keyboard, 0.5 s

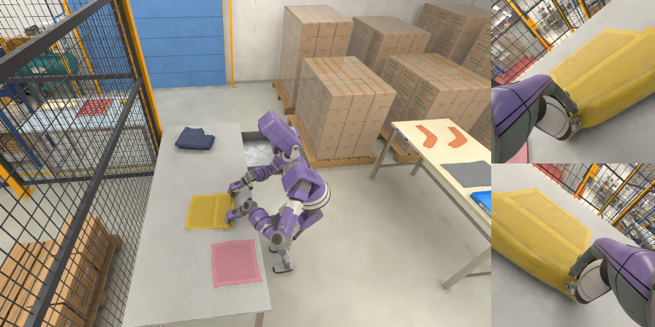R -74 1430 1212, -9 100 -1, -100 -9 -3, 1, tips 18 44 121, 21 60 126, 4 60 125, -12 55 121. L -85 1431 994, -9 100 0, 100 9 -3, 1, tips 18 -44 121, 22 -60 126, 4 -59 125, -13 -54 122. Base. Camera 2262, 0 68 74, 100 -1 0

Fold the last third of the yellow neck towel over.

R> a24 r38 s1 j3 x1 L> a23 r39 s1 j3 x1
